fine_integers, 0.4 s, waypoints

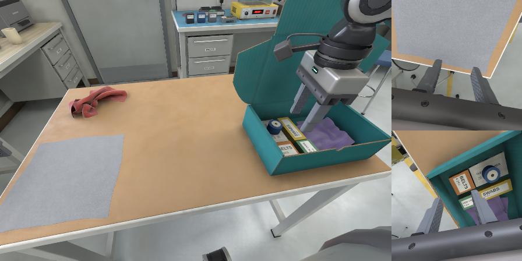R 310 -326 153, -1 -1 -100, 94 -33 -1, 49. L 411 309 109, 0 0 -100, -99 12 0, 50. Base. Head -17 46. Camera 117 -24 393, 67 -21 -72, -30 -96 0
30953,-32564,15337,-25622,-18148,236,4908,41092,30871,10927,-20849,23445,-16,5020,0,0,0,-2998,8006

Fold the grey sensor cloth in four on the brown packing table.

31532,-24402,15021,-24805,-19197,148,4908,40377,31423,10689,-20855,23446,-10,5020,-13,0,0,-2989,8007
